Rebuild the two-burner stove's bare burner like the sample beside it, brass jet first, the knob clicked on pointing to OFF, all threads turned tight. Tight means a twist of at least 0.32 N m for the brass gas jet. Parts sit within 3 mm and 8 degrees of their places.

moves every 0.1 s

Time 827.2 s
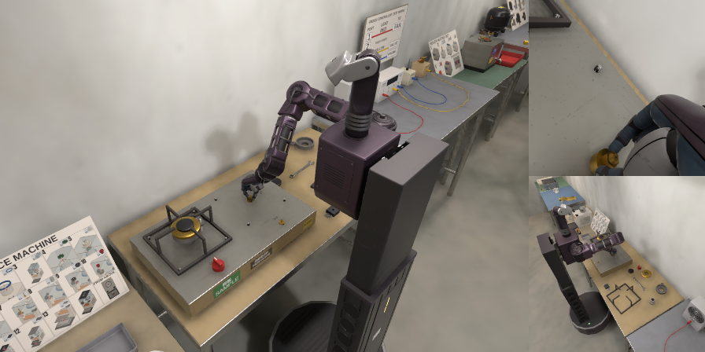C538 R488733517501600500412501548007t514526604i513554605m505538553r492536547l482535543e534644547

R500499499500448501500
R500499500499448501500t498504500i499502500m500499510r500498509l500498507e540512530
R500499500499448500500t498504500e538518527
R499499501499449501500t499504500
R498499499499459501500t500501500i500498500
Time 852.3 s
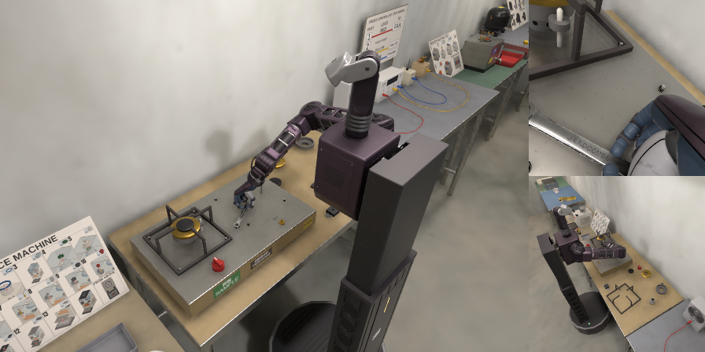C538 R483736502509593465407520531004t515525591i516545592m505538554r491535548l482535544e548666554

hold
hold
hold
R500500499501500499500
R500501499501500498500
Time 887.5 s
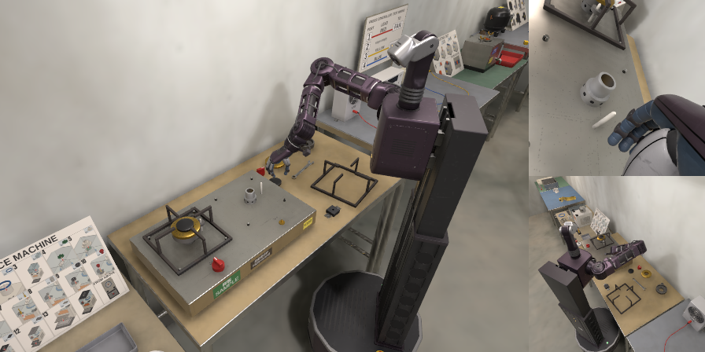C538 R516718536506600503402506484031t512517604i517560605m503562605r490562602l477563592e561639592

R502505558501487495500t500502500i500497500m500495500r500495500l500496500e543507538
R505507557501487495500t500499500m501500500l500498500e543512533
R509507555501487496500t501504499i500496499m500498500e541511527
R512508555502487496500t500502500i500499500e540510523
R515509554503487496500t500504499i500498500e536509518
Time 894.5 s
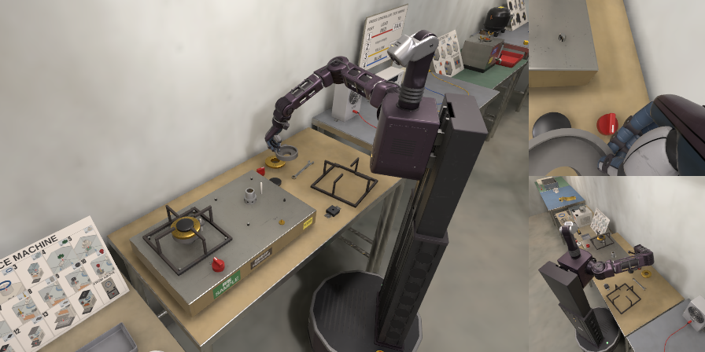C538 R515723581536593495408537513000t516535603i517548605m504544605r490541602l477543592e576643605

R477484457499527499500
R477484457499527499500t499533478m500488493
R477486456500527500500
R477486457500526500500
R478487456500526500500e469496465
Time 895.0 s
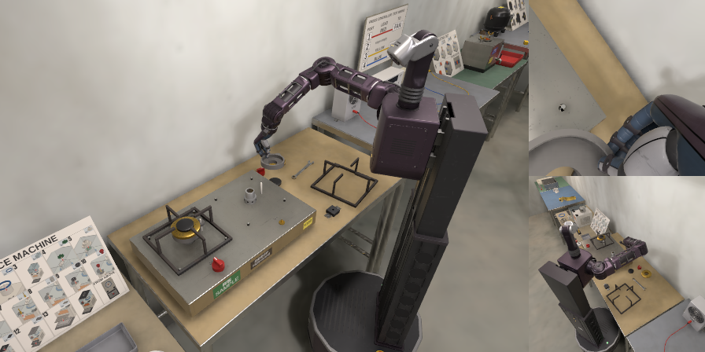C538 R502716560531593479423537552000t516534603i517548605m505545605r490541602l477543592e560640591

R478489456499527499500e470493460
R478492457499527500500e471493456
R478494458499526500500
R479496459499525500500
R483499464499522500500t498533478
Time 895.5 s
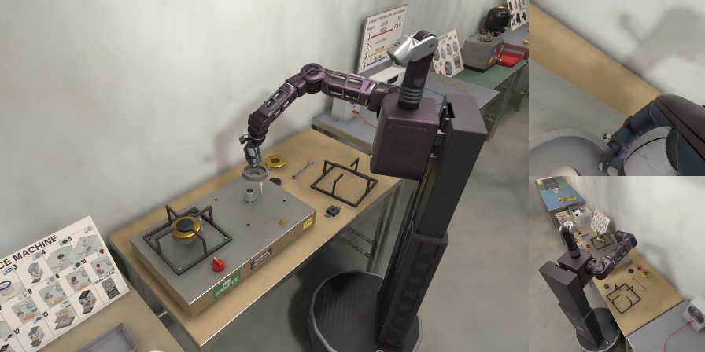C538 R490713538519593467455538581000t516535603i517548605m505545605r490541602l477543592e546639570

R486503470500518500500
R490504479500512500500
R495505488499507500500
R498502496499503501500
R501501499
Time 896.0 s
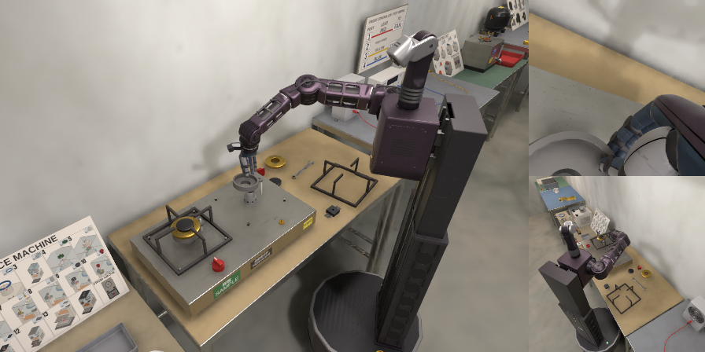C538 R485716529512593464472538588000t515534603i517548605m505545605r490541602l477543592e541643559

hold
hold
hold
R500498500500499500500
R501498500500498499500t499532479i499481491m499485492
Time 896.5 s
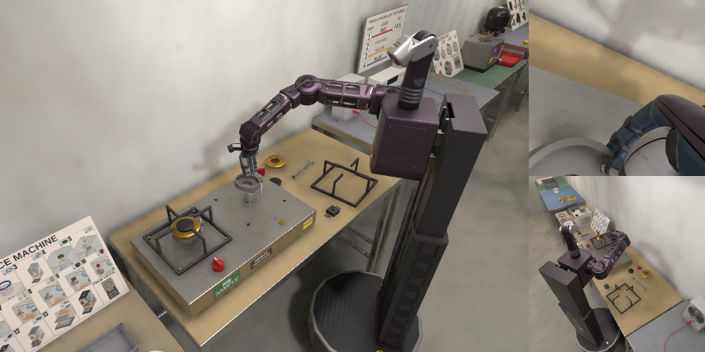C538 R485716529512593464471537588000t513535603i517548605m505546606r490541602l477543592e541644559

R501499499501497499500
R502499498502495498500
R502500498502494498500t502533479i498485492m499484491r500497498
R501500499502494497500i498487494r501494496
R501500499502494497500t504533479i499486493
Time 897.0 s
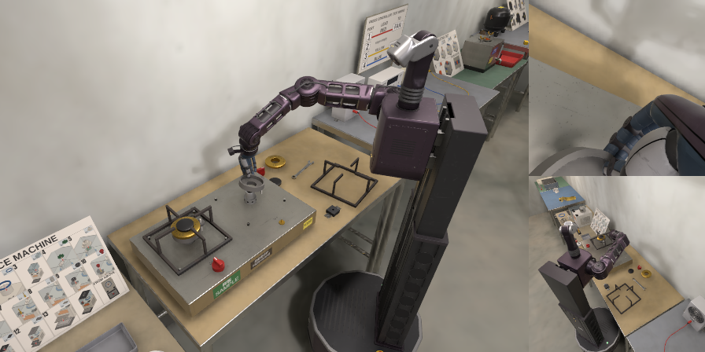C538 R485717529517593469466535587000t510534603i517546604m504546606r489542603l477543592e540644557

R501500499502493497500t504533479i499484492r501495497
R502500498502494497500i496488495
R502501499502495497500t505534479i495490496
R502505499502496498500i497486494r501496498
R501508499501497499500i497484492
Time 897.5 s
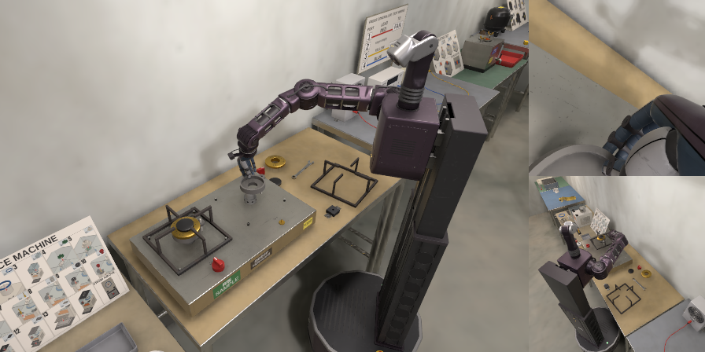C538 R486719529525594475458533585000t511534603i519547605m503546606r489539601l477543592e540646554

R501510499
R501511499
R501513499
R501514497
R502512496t506532479r502494498
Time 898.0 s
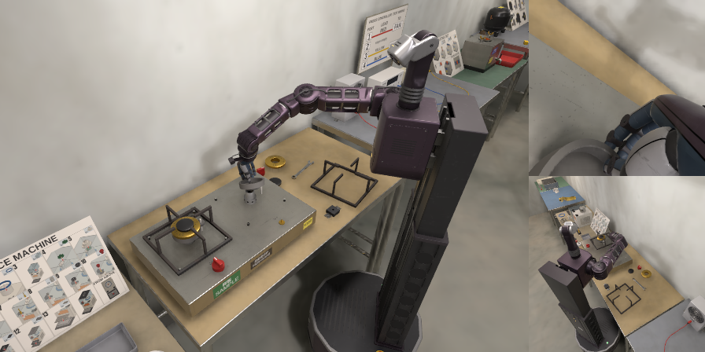C538 R486723530525594476457533584000t510536603i520547605m504546606r489542602l477543592e540650553

R502511495t506530481r502492496
Rt506528482i496481490m501482489r502490495
R501504496t506526484
hold
Rt508526484i498479489r503488494
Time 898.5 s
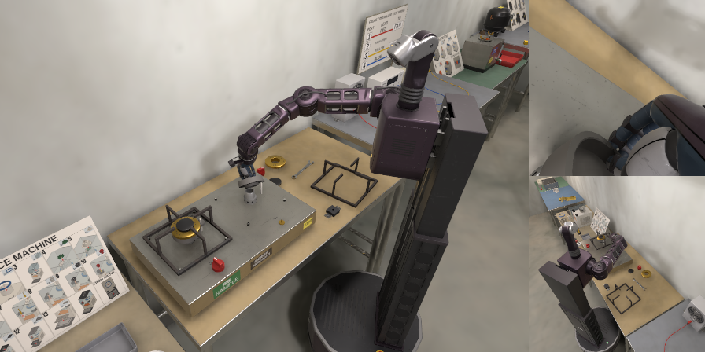C538 R485726530525594476457533584000t510539601i518549605m503548607r488544603l477543592e540652552

R502502496
hold
Rt508525485r504492496
hold
R502500496
R502497496t509525485i498478489m502481488r504488494
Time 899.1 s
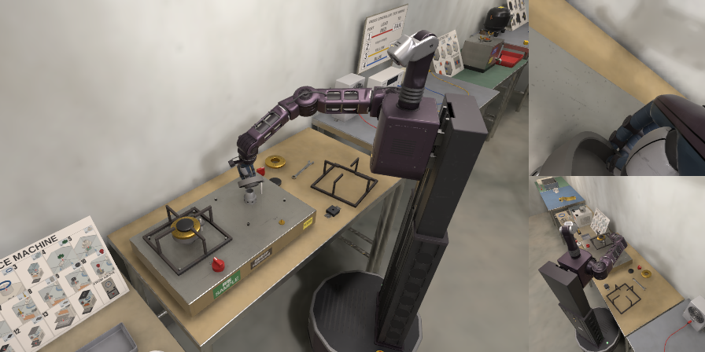C538 R485726530525594476457533584000t510539601i518549605m503548607r488544603l477543592e540652553

R502494496r504487493
R502491496
R502489496r500490494
R502487496i497476487m502486491r497499499
R501486498t502529482i497477488m501489493r498506503e499489500
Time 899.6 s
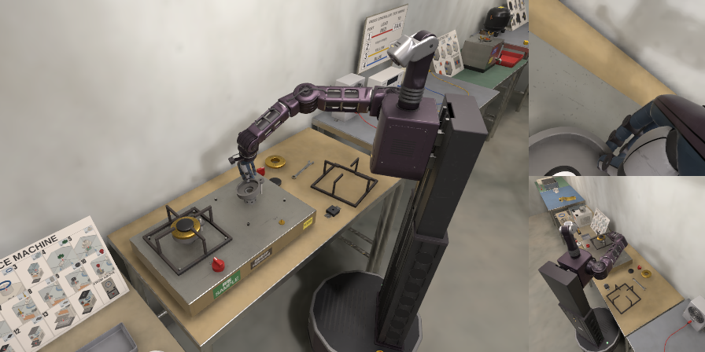C538 R486722529525594476457533584000t517535603i518549605m502542604r491536598l477543592e540649553

R501486499
R501487500t500531481m501490495r500501501
R501490500m500489494e499490498
R500492500
Rt496531480m499493495
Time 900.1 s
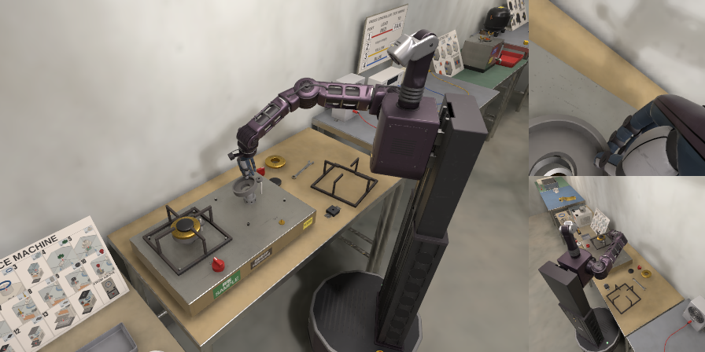C538 R486718529525594476458533584000t520535603i518549605m504537602r491538600l477543592e540644553

R501496499t495531480i499477488m500497498r500499500
hold
hold
Rt494530481i500476487m501499499
hold
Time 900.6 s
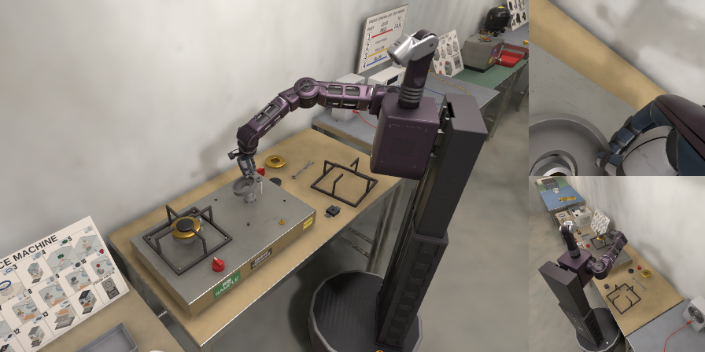C538 R486717529525594476458533584000t520536603i516549605m504538602r491537600l477543592e540644553

hold
Rt493530481m500497499r500499500
hold
R502498500t492530481
Rt492530481m500498499r500501500
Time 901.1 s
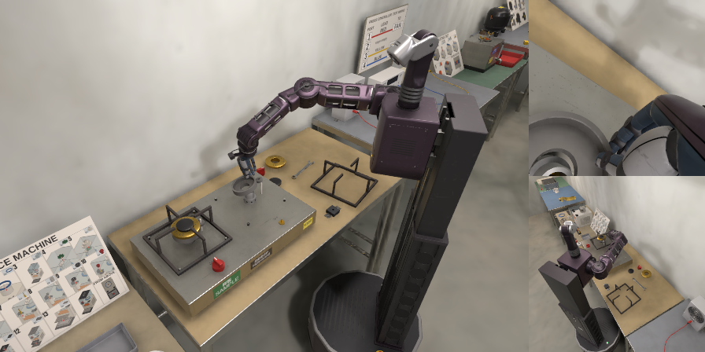C538 R486717529525594476458533584000t519536603i516549605m504538602r491536600l477543592e540644553

hold
Rt491530480
Ri499475486r500499500
hold
R501498499499499501500
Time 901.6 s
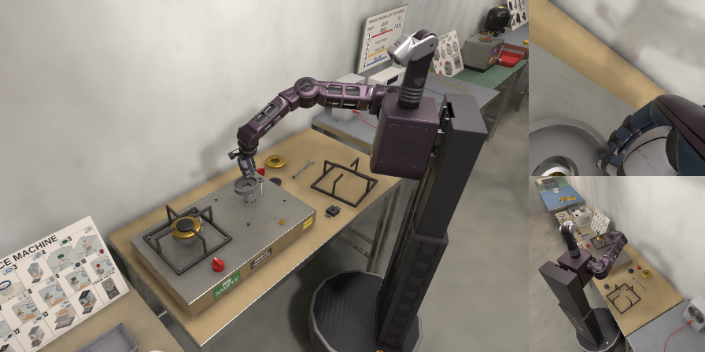C538 R486717529525594476458533584000t518535603i518549605m504541604r491536600l477543592e540643553

R501498499499498501500i498477488r500501500
R501498499498496503500
R502498499498494504500t494531480i497479489m500492496
R502498500498491506500m500489495r500499500
R502498500498489507500
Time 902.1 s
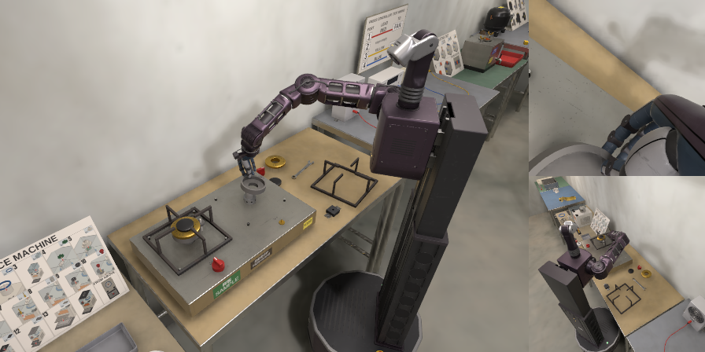C538 R486717529521595477447531579000t511533603i519546604m501545606r490539601l477543592e541642557

R501498500497488507500i497483491r500497498
R502498500497488507500
R502499499498488507500e506501518
R502499499498488508500e506507520
R502499500498488507500e506511520
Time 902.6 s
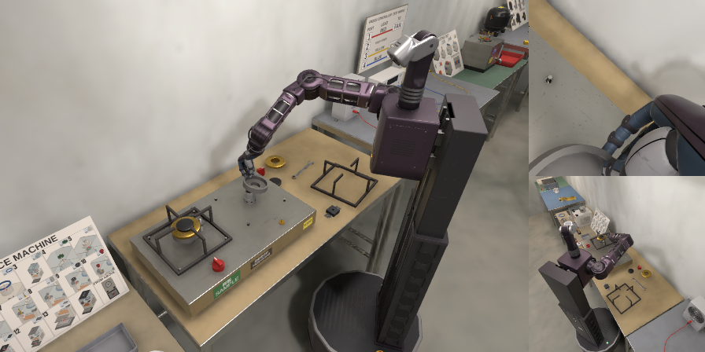C538 R486717529513597478428525564000t511533603i519546604m501544606r490538600l477543592e543641565

R502499500498490506500
R501499499499492505500
R501499499499495503500
R501499499500497502500
hold
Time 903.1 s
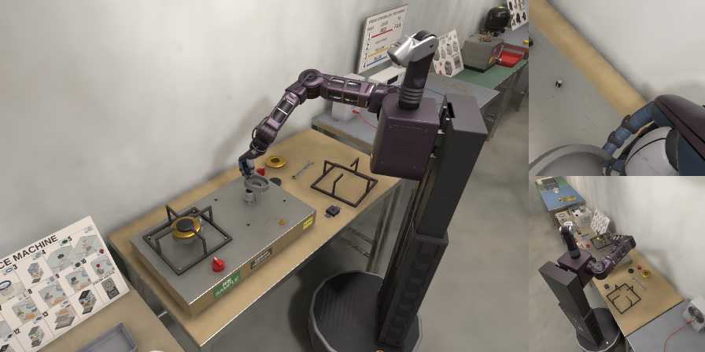C538 R486717529510597478420520556000t511533603i519546604m501544605r490538600l477543592e545643570

hold
Rt501532480i497483491m503489494
hold
hold
R501498499
R501497499
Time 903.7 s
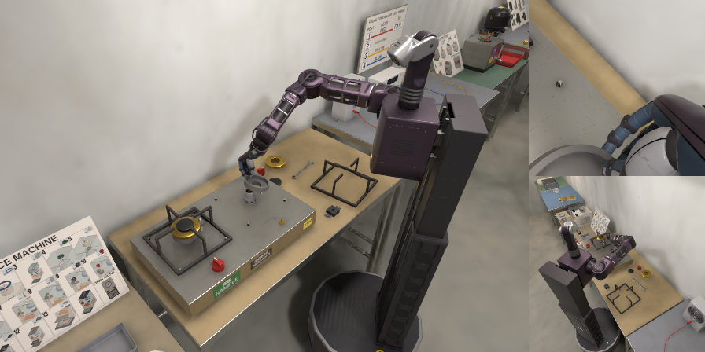C538 R486718529509597479420520556000t511533603i520546604m501544605r490538600l477543592e545643570

R500496499499501500500
R500495499499503499500
R500495499500505498500t502533480i497484492r501496498
R501495499500507498500
R501496499500509497500m504488493
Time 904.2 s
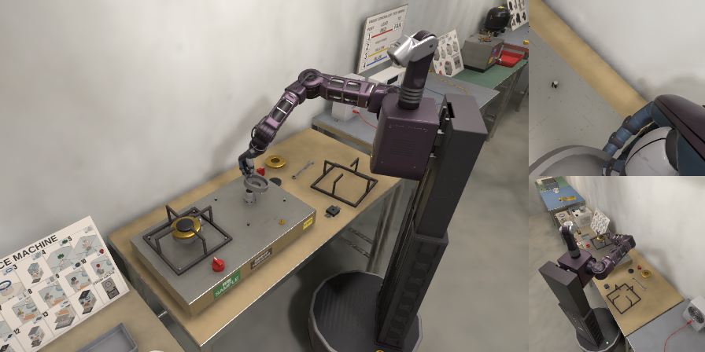C538 R486716529510597478424522561000t511533603i517546604m501545606r489538600l477543592e545642569

R500497499500511496500i499483491r501497498
R500498499501511496500
R500498498501511496500
R501498499501511496500
R501498499500511496500
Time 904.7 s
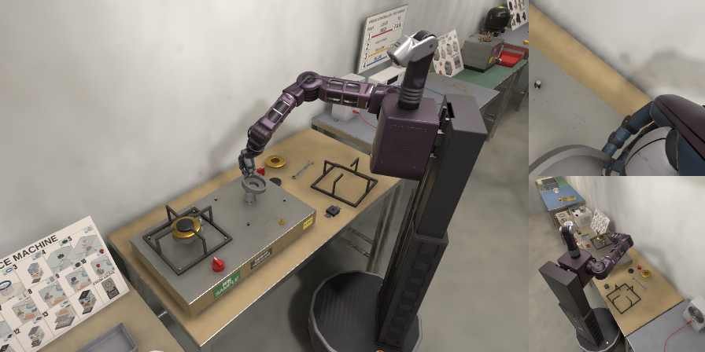C538 R486716529512597477438525575000t510533604i518545604m501544605r490538600l477543592e543643565

R500498499500510496500
R500498499500508497500e496497489
R501498499500506498500t503534479i498484492m504487493r501496498
R501497499501504499500e499494494
hold
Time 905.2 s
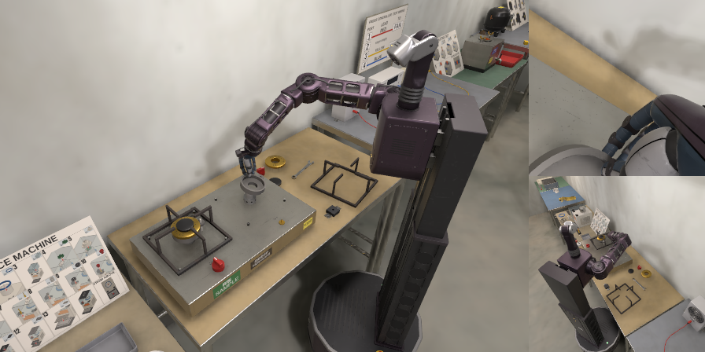C538 R486716529513596477450527582000t511533604i518545604m501545605r490538600l477543592e542642561

hold
R501498500
hold
hold
hold
R501498499498501499500
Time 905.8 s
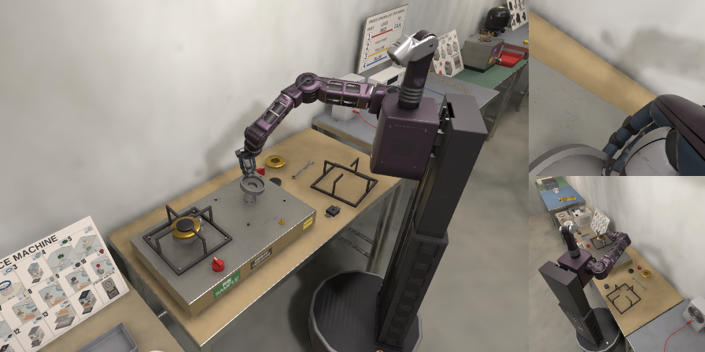C538 R486716529513596477450526582000t511533604i518545604m501545605r490538600l477543592e541642560

R501498499498502499500t504534479m504486492
R501498500497503499500
R501498500497505498500
R501498500496507497500
R501498499496507496500
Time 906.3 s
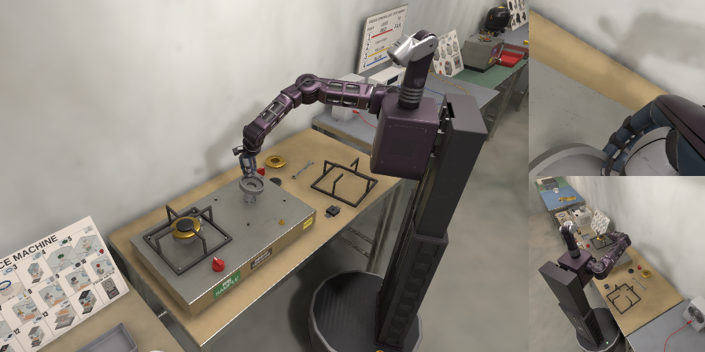C538 R486716529514595471458532585000t511532604i518545604m502545606r490537600l477543592e542643560

R501498500495508497500
R501498500495508497500e499498498
R501499501495508496500
R500498500496507496500e498498494
R501499500496507496500
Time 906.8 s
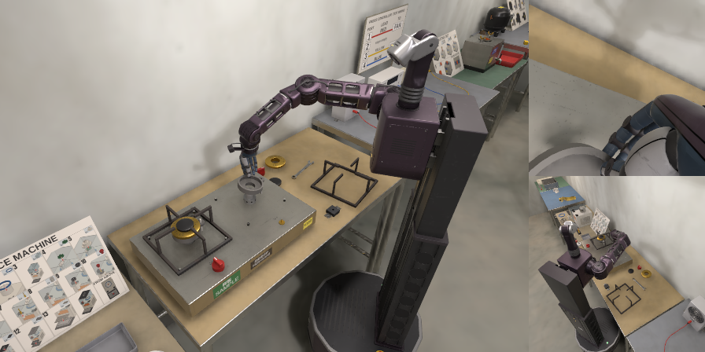C538 R486717529515592463472540587000t511532604i518546604m502545606r490537600l477543592e541644559

R501498499497506497500
R501498499497504498500
R501498499498502499500
hold
Rt504535478i499484492r501498499
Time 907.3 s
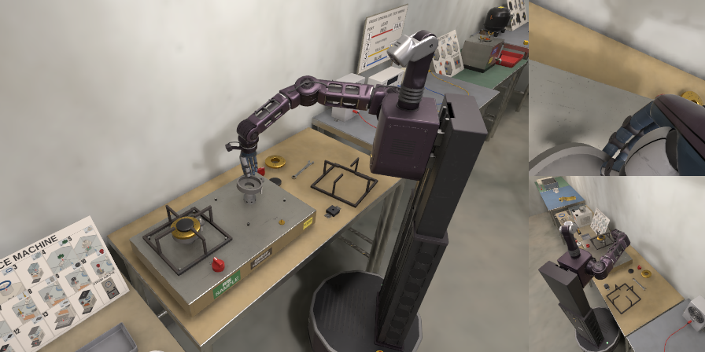C538 R486717529515590459477543587000t511532604i518546604m502545606r490537600l477543592e541644559

hold
hold
Rr501496498
R502499500
R502501500
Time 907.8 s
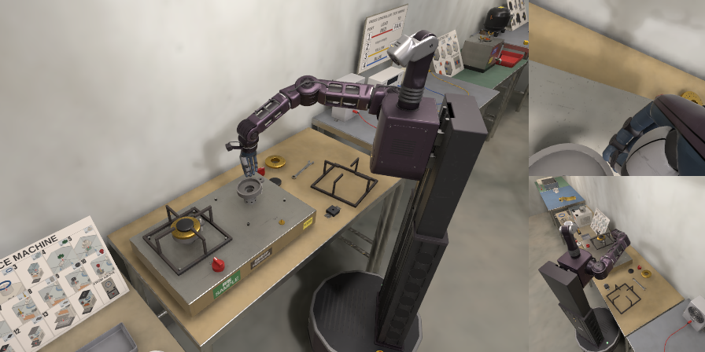C538 R486716529515590459477544587000t511544599i517543603m502542604r491534598l477543592e541644559

R503504499t507525483i500483492m502490495r500503501l500501500
R502505499r499504502
R502505499i499483491
R501504499i499483491m503489494
R501504499t507523483
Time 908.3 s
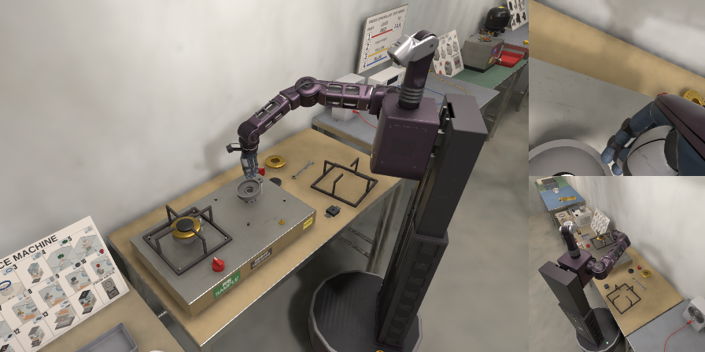C538 R486719530515590459477544587000t511549597i518539602m503538603r490537600l477544592e541645559

R501504498t506519485
Rt505515489i499489494m501493496l500497500
Rt504508495i499493496m501495497r500501501l500496500
Rt502501501i500498499m500497499r500502501
R500500499t500493505i501504501m499499500r500502501
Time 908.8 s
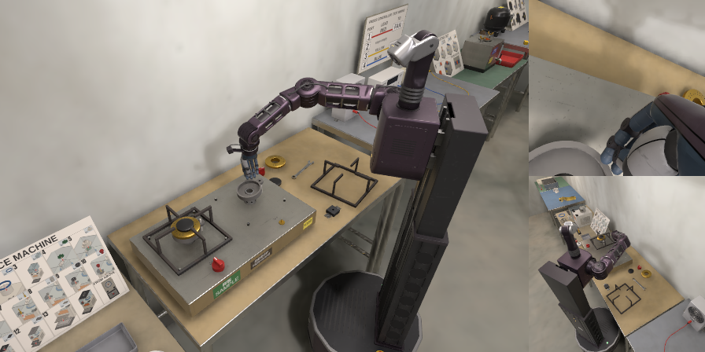C538 R487720530516590459477544587000t512549598i518540602m503539604r490539601l477540592e541646559

R501500499t500487506i501506502m500501500r499502501
Ri501504501m500501500r499502501
Rt499487504
Ri501503501
Ri501503501m500501500
Rt498483505i502507502m500506501r500505501l498506501
Rt498476506i502512503m499513502r500512501l498515501
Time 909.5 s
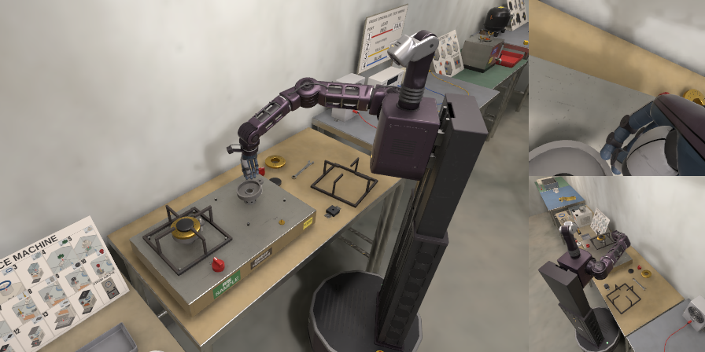C538 R487720530515590459477544587000t512547598i520543603m503540604r489542602l476541592e541646559

Rt497473506i501516503m500514501r500516501l500517500
R501499499m500511500r500511500
Rt500491501i499505500m501508500
Ri499501500l501502499
Rt502500500i499500500m500503501
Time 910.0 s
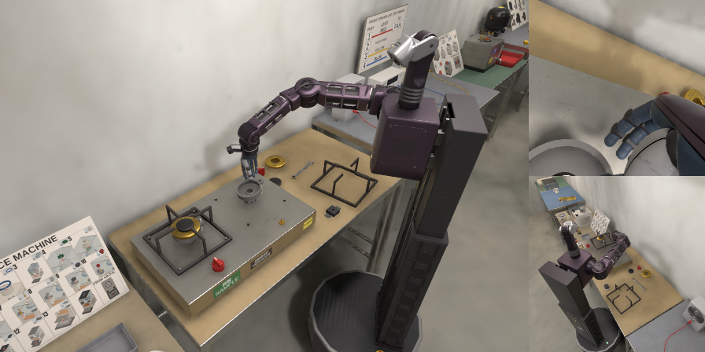C538 R487720530515590459477544587024t510521605i520558606m503556605r489557603l476558592e541646559

Ri499499500
R500499499i499499500
R500498499i499499500
R501498499t501501500
R501498499
R500498498501499499500t501501500i499499500
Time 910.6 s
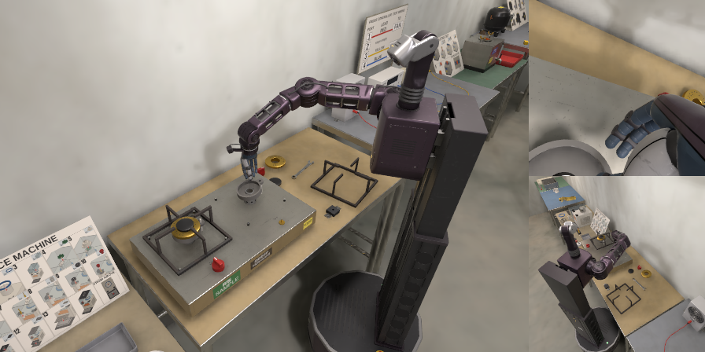C538 R487719530516590459477544587023t512522604i519557606m503557605r489557603l477558592e541646559

R499498497502498498500
R497500496504497497500
R495501495506496496500
R494502494507495496500
R495504494507494495500
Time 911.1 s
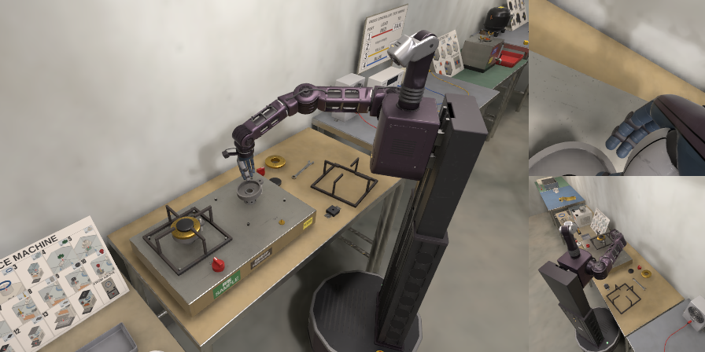C538 R484720528524592468474538589022t512522604i518556606m503557605r489557603l477558592e539648551

R496506496505495496500e497508473
R498507497503497497500e499506479
R499507498502499499500
R501507499t500505500i500494500m500495500r500494500l500495500
R502505500
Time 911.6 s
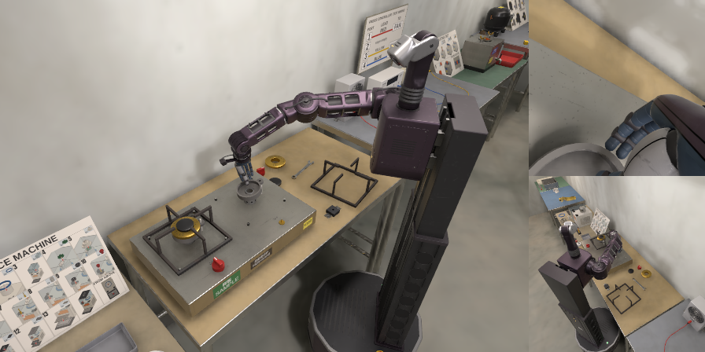C538 R483723527529592473472535589017t512524604i518553606m503555606r489554603l477556592e538652542

Rt500505500i500493500m500494500r500494499l500495500
R501501500t500505500i500493500m500494500r500493499l500495500
Rt500504500i500499500m500494500l500495500
Rt500505500m500494500r501495500l500495500
Rt500505500i500501499m500494500r501495500l500495500
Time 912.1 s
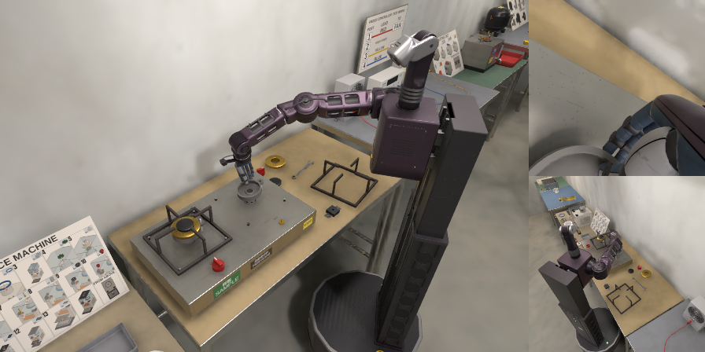C538 R484724528529592473472535589005t512531605i518550606m503547606r490545602l477548592e538653542

Rt500505500m501499499l500495500
Rt501505498i500494498m501497498r500497500l500495500
Rt502513495i499491498m501494497
Rt502519491i499487496m500491496
Rt502519491r500499500
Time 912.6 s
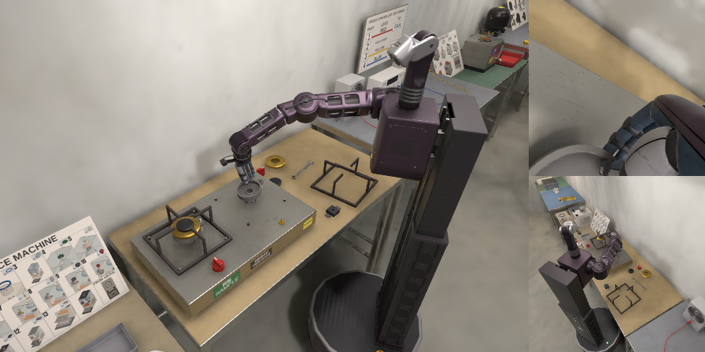C538 R484724528529592473472535589001t513533604i518547606m503546606r490541602l476542592e539653542

R501500498t502518492i499489496
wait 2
R502499498500501500500
R502499499500502500500r500497499
R503499499500503500500i500489495
R503500499499503501500
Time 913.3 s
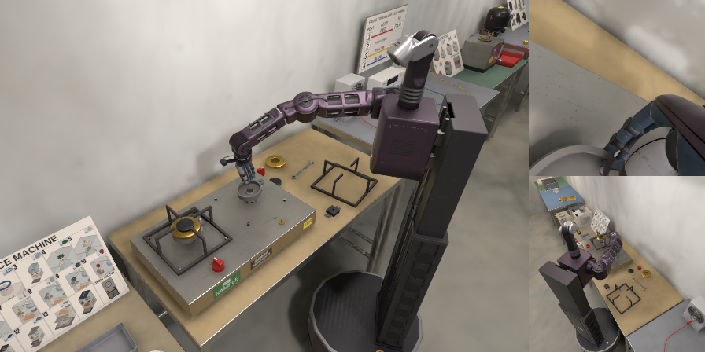C538 R484724528527592472474535590001t513533604i517547605m502546606r489540602l476542592e539653543

R503500499498502503500r500499499
R503500500498501504500e501498516
R503500499497501505500
R503500500497500506500
R502500499497500507500
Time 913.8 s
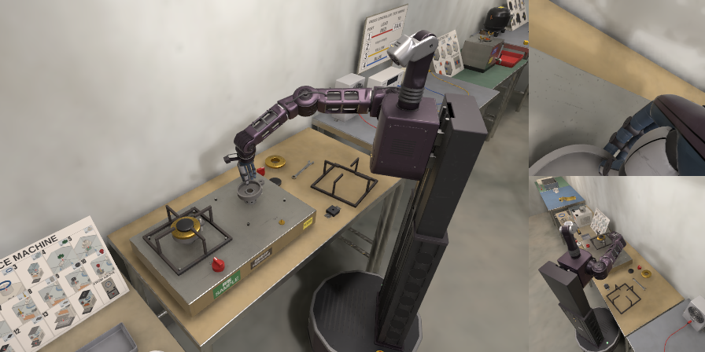C538 R485724528519593469472536589001t513533604i517547605m502546605r489540601l476542592e539650550

R502501499497500506500t501518492m502493497r501499500
R502500500497500505500
R502501500
R501503500498500502500t500515494i500494498
R501504499499500501500t499514495i500495499m500493497r499500500
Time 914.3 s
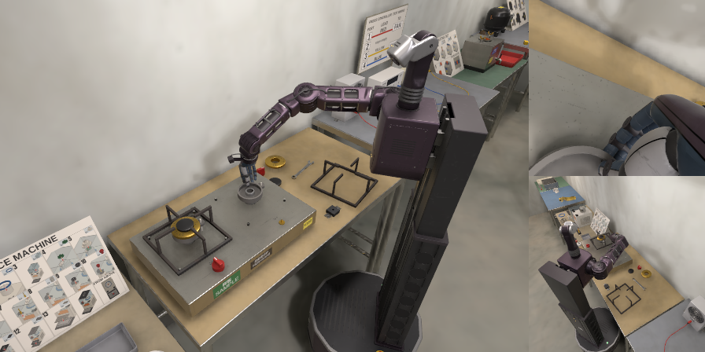C538 R485726528513593466469537588001t513532604i517546605m504546606r490540602l476542592e540649555

R501503499
R501502499m500494497
Rr501500500
Rt500515494
Rt500517492i500494497r501499500
Rt500519492i500492497r500498499
Rm501494497
Rt499514494i499495498m500495497r500500499
Rt500517492i499493497
Rt500520491i499492497m500494497r500499500
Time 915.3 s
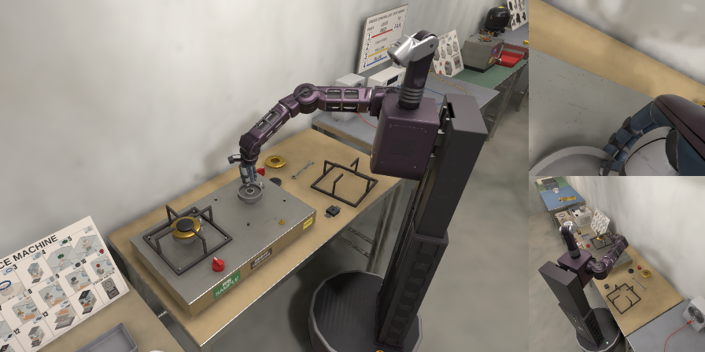C538 R485727528513593466469537588001t513532604i518546605m503545605r490540601l476542592e540650555

R501500499t500517493i500493498m501495498r500499500
Rt500518493
Rt500510497i500496499m500497499
Rt500503499i500499499m500499499r500500499
R500500500t500499500i499502500m499501500r500502500l500502500
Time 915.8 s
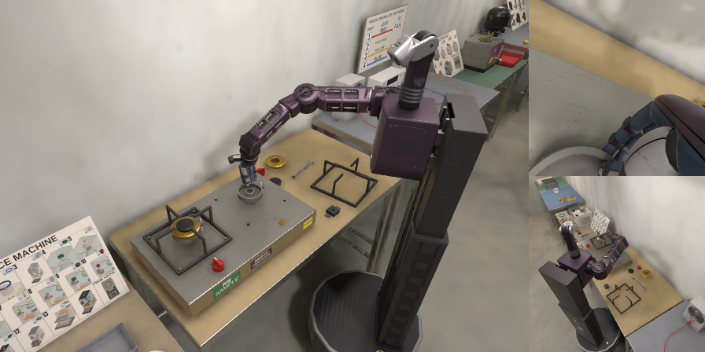C538 R485727529513593466469537588003t513531605i518546605m503546605r490540601l476542592e540650555

Rt500497500i500504500m500504500r500504500l500504500
Rt500494499i500507500m500508500r500509501l500507500
R501499499t500491499i500509500m500510500r500512501l500513500
Rt500494500m500507500r500509500
Rr500509500l500508500
